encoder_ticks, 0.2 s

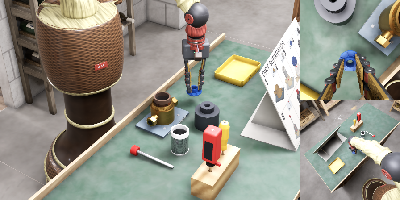R joints -15 30 30 76 -1 44 -138, 663 162 82, 0 -1 -100, -46 -89 1, 27. Torso joints 248. Camera 1897 -739 1102, -71 41 -58, 52 85 -3
1882,2393,2385,2908,2038,2551,482,27,248

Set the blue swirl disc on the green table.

1878,2413,2395,2901,2043,2526,480,14,248
